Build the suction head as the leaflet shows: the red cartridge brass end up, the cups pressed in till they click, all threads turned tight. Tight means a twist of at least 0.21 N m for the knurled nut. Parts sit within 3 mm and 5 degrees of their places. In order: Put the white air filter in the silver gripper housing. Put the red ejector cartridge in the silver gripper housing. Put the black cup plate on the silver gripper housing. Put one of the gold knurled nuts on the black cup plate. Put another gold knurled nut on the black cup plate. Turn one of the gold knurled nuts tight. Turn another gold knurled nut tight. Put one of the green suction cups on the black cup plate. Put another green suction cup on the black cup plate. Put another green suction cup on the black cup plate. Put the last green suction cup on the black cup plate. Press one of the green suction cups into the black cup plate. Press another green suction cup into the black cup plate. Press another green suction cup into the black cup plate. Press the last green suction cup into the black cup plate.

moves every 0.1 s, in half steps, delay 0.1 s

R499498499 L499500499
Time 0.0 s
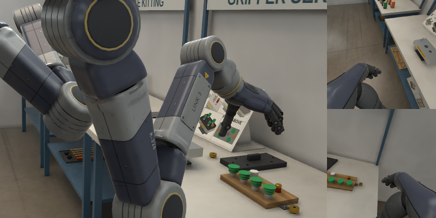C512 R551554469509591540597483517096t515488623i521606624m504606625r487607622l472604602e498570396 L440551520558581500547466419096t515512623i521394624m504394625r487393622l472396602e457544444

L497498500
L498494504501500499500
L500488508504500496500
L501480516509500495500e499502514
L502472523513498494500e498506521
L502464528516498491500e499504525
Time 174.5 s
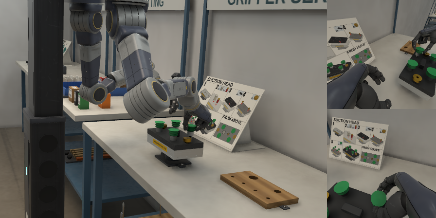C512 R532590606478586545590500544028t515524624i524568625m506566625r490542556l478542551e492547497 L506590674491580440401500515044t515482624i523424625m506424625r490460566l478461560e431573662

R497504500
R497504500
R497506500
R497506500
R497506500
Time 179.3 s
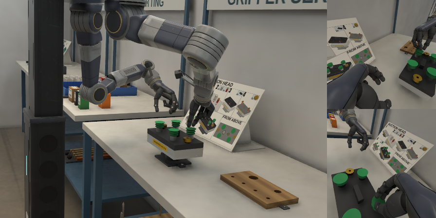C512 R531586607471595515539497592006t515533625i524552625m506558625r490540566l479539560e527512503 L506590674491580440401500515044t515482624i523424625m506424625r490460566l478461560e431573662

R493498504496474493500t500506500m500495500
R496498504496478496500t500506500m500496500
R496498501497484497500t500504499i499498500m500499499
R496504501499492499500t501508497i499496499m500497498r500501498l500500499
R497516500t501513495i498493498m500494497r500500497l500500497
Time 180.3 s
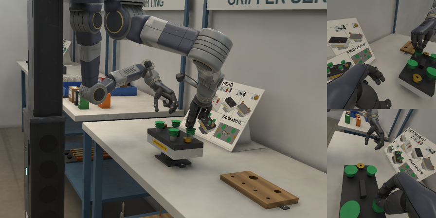C512 R530589609475597505515499599000t515542624i524550625m506549623r490540562l479539556e531514508 L506590674491580440401501515044t515482624i523424625m506424625r490460566l478461560e431573662

R500526494t501514495i498493497m500496499r500501498l500501498
Rr500500497l500501498
Rr500501497l500501498
Rl500501498
hold
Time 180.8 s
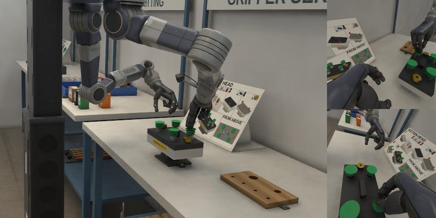C512 R530589609475597505515499599000t516542624i523550625m507548623r490541558l479541553e531514508 L506590674491580440401501515044t515482624i523424625m506424625r490460566l478461560e431573662

Rr499501499l500501499
R497516494e500502500
R497500494e501490499
R492484491t501513495r500501499
R481472488
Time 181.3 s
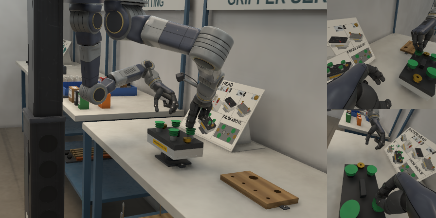C512 R530588608475597503515500599000t515543624i523550625m507549624r490542556l478542551e531513508 L507590674491580440401500515044t515482624i523424625m506424625r490460566l478461560e431573662

R457476480
R433494469e481480474
R431506466e480484475
R446510474
R467514484
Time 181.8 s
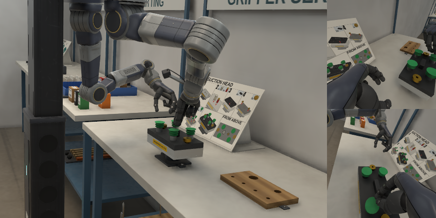C512 R517586601475597504515500599000t515543624i524550625m507549624r490543556l478542551e527507502 L506590674491580440401501515044t515482624i523424625m506424625r490460566l478461560e431573662

R485518495t500505498i499497499m499499500r500501498l500501498
R497518500t500502499i500499500m499501501r500500501l500499500
R500516500r500499502l501499502
R499520496r500498504l501498503
R499524496t501508497i499496498m500500501l501499503
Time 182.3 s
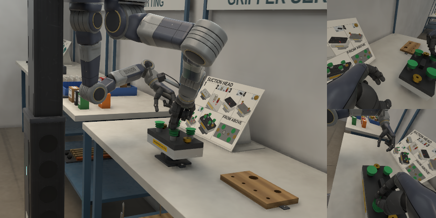C512 R514589600475597505515499599000t515542624i524550626m506548623r490542557l478541552e525509501 L506590674491580440401501515044t515482624i523424625m506424625r490460566l478461560e431573662

R502524496t501514495i498493497m500498500r500500501l500500501
R502526496m500497499r500501499l500501499
Rr500501498
Rr500501498l500501498
R502526496
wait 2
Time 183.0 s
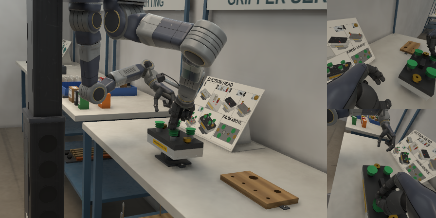C512 R514589600475597505515499599000t516542624i524549625m506548622r490543557l478542551e526510501 L506590674491580441401501515044t515482624i523424625m506424625r490460566l478461560e431573662

R502508496
R500490497
R495472510r499500499e508484506
R485462525e519484518
R469476550
R459494573
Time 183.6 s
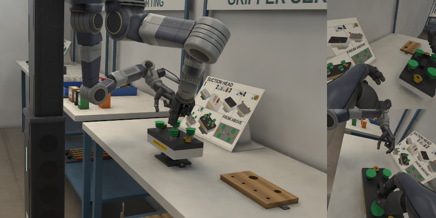C512 R513584603475597504515500599000t515543624i524550625m506549624r490543556l478542551e528507502 L507590674491580440401500515044t515482624i523424625m506424625r490460566l478461560e431573662

R455508584
R458516582
R466516564t501509497i498495498m500498499r500501499l500500499
R475514541t500502500i499499500m500501501
R488514519t500502499i500499500r500500501l501499501
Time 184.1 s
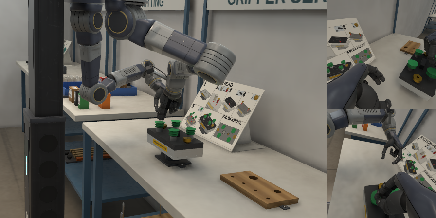C512 R502586623475597503515500599000t515543624i524550625m506549624r489543556l478542551e536525521 L507590674491580440401500515044t515482624i523424625m506424625r490460566l478461560e431573662

R494516503r500499503l501499503
R497518497r500498504l501499503
R499520496l501499503
R499522496
R500524494t500508497i498496498m500500501r500500501
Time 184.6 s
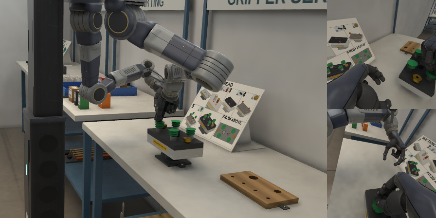C512 R501589626475597505515499599000t516542624i524550626m506548623r490542559l478541554e535529524 L506590674491580440401500515044t515482624i523424625m506424625r490460566l478461560e431573662

R500526494t501513495i498494497m499497500r500500499l500500499
Rt501514495i498494497m500497500r500501498l500501498
Rr500501497
R502526493m500497500l500501498
hold
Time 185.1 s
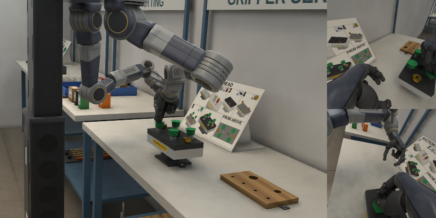C512 R501589627475597505515499599000t516543623i524550625m506548622r490542558l478541553e535529525 L506590674491580440401500515044t515482624i523424625m506424625r490460566l478461560e431573662

hold
R502508493r500501499
R503492494
R511478501e511476503
R522472509r500500499e518466511
R547484522m500496498
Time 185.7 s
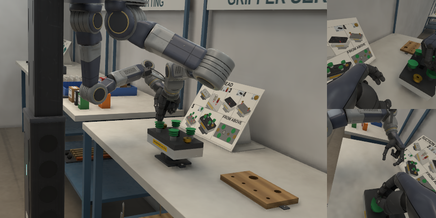C512 R502587627475597504515500599000t516544623i524550625m506548624r490543556l478541551e537527525 L507590674491580440401500515044t515482624i523424625m506424625r490460566l478461560e431573662

R564502531
R558508531
R541510522
R519514509t500504499i499497499m500500501r500501498l500501498
R503518500t500502500i499498500m500501501r500500501l501500500
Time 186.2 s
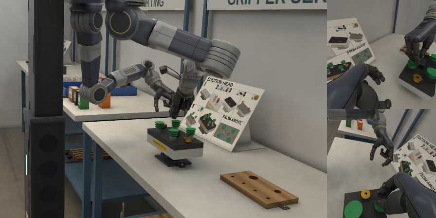C512 R516587634475597504515500599000t516544623i524550625m506548624r490543556l478541551e541521531 L507590674491580440401500515044t515482624i523424625m506424625r490460566l478461560e431573662

R497518497t500502499r500499502l501499502
R497518497i499498499m500502501r500499504l501499503e500504503
R499522496r500499503l500499503e501502504
R499526496t500508497i499496498m500500501
Rt501513495i498494497m500498500l501500500
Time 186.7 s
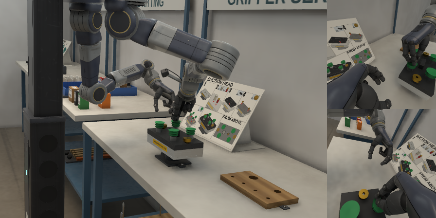C512 R517589635475597505515499599000t516542624i524549625m506547622r490542559l478541553e541522531 L506590674491580440401501515044t515482624i523424625m506424625r490460566l478461560e431573662

R499526493t501514495r500501498l500501498
Rm500497500
Rr500501497l500501498
hold
hold
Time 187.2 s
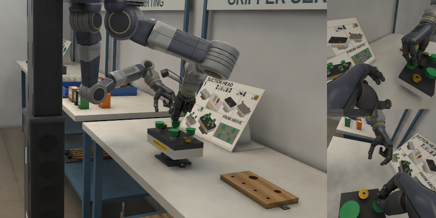C512 R517589635475597505515499599000t516542624i523548625m506547622r490543557l478542552e541522531 L506590674491580440401500515044t515482624i523424625m506424625r490460566l478461560e431573662

R499512493t500510497i499499499m500502501
R500496492t499493501i502513502m501515504r500499504l501499503
R503480486500502503500t500475502i503529502m502532504l501497505
R511468476501504504500t500471501i501531500m501535502r500498508l500498504
R525470453503506506500t500474499i500525497m499523499
